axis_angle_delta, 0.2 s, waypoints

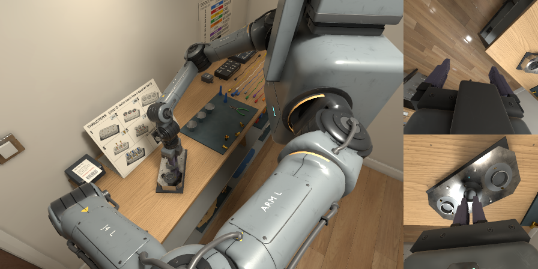R 421 -83 81, 0 0 -100, -31 -95 0, 13. L 481 374 269, 0 0 -100, 0 -100 0, 94. Base. Camera 249 529 951, 5 -67 -74, -100 -7 0

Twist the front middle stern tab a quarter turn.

right position: -1.8 0.1 -0.2; rotation: 0.00 0.00 -1.00 8.0
left position: 0.0 0.0 0.0
base: 0.0 0.0 0.0
